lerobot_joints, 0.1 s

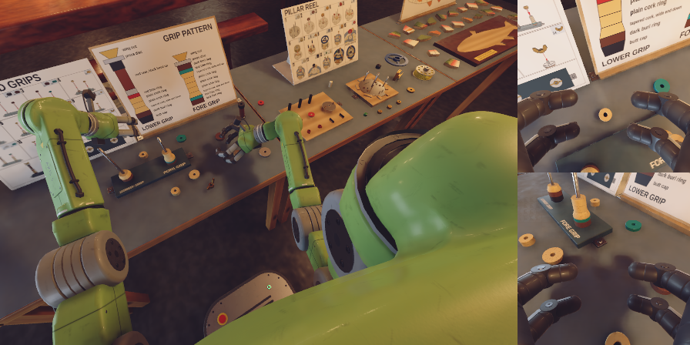R joints 22 -20 67 54 90 -101 47, 576 -171 861, 51 71 -49, 81 -58 0, 46, tips 18 -31 131, 18 31 130, -18 31 131, -18 -31 131. L joints -4 14 70 29 39 -90 98, 729 93 948, 57 -26 -78, -41 -91 0, 49, tips 18 32 131, 18 -32 131, -18 -32 131, -18 32 131. Torso joints 624. Base. Camera 93 -36 1457, 46 -27 -85, -51 -86 0
{"right_j1.pos": 22.3, "right_j2.pos": -20.2, "right_j3.pos": 67.0, "right_j4.pos": 54.0, "right_j5.pos": 89.7, "right_j6.pos": -100.7, "right_j7.pos": 46.9, "right_grip.pos": 36, "right_thumb_x.pos": 18.4, "right_thumb_y.pos": -31.2, "right_thumb_z.pos": 130.8, "right_index_x.pos": 18.4, "right_index_y.pos": 30.6, "right_index_z.pos": 130.4, "right_middle_x.pos": -18.4, "right_middle_y.pos": 31.3, "right_middle_z.pos": 130.8, "right_ring_x.pos": -18.4, "right_ring_y.pos": -31.3, "right_ring_z.pos": 130.8, "left_j1.pos": -4.5, "left_j2.pos": 13.6, "left_j3.pos": 70.1, "left_j4.pos": 28.5, "left_j5.pos": 39.5, "left_j6.pos": -90.4, "left_j7.pos": 98.0, "left_grip.pos": 39, "left_thumb_x.pos": 18.4, "left_thumb_y.pos": 32.4, "left_thumb_z.pos": 130.9, "left_index_x.pos": 18.4, "left_index_y.pos": -32.1, "left_index_z.pos": 130.8, "left_middle_x.pos": -18.4, "left_middle_y.pos": -31.8, "left_middle_z.pos": 130.5, "left_ring_x.pos": -18.4, "left_ring_y.pos": 32.0, "left_ring_z.pos": 130.6, "t1.pos": 624.3, "forward.pos": 0.0, "left.pos": 0.0, "turn_left.pos": 0.0}

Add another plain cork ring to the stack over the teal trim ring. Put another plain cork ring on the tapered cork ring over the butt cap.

{"right_j1.pos": 26.7, "right_j2.pos": -17.7, "right_j3.pos": 64.8, "right_j4.pos": 50.9, "right_j5.pos": 92.2, "right_j6.pos": -104.6, "right_j7.pos": 43.8, "right_grip.pos": 36, "right_thumb_x.pos": 18.4, "right_thumb_y.pos": -31.2, "right_thumb_z.pos": 130.8, "right_index_x.pos": 18.4, "right_index_y.pos": 30.8, "right_index_z.pos": 130.5, "right_middle_x.pos": -18.4, "right_middle_y.pos": 31.5, "right_middle_z.pos": 130.9, "right_ring_x.pos": -18.4, "right_ring_y.pos": -31.5, "right_ring_z.pos": 130.9, "left_j1.pos": -8.6, "left_j2.pos": 24.4, "left_j3.pos": 60.3, "left_j4.pos": 20.2, "left_j5.pos": 28.9, "left_j6.pos": -88.1, "left_j7.pos": 109.6, "left_grip.pos": 39, "left_thumb_x.pos": 18.4, "left_thumb_y.pos": 32.4, "left_thumb_z.pos": 130.8, "left_index_x.pos": 18.4, "left_index_y.pos": -32.5, "left_index_z.pos": 130.9, "left_middle_x.pos": -18.4, "left_middle_y.pos": -31.6, "left_middle_z.pos": 130.6, "left_ring_x.pos": -18.4, "left_ring_y.pos": 31.8, "left_ring_z.pos": 130.5, "t1.pos": 624.2, "forward.pos": -0.2, "left.pos": -0.1, "turn_left.pos": 0.0}
